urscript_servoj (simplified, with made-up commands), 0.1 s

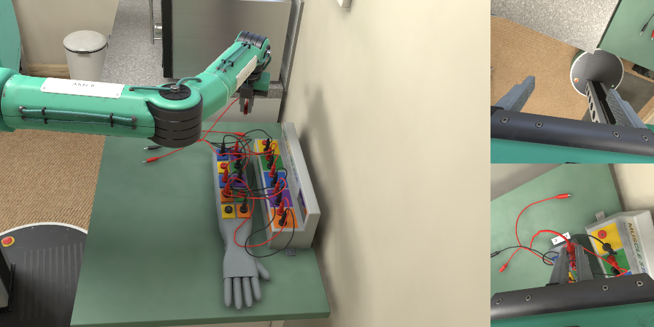R joints 90 22 -94 74 93 -75 -14, 714 -63 194, 8 17 -98, 91 -41 1, 11. L joints 117 77 -79 137 -56 110 -113, 320 328 411, 0 0 -100, 0 -100 0, 110. Torso joints 670. Camera 332 -1048 931, 28 69 -67, 95 -29 10
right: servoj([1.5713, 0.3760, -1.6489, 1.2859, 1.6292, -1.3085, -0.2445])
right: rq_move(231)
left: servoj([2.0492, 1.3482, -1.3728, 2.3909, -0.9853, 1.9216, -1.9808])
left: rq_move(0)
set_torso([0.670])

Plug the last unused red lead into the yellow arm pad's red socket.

right: servoj([1.5595, 0.4693, -1.6364, 1.4127, 1.5856, -1.2323, -0.0573])
right: rq_move(255)
left: servoj([2.0493, 1.3479, -1.3728, 2.3906, -0.9863, 1.9217, -1.9808])
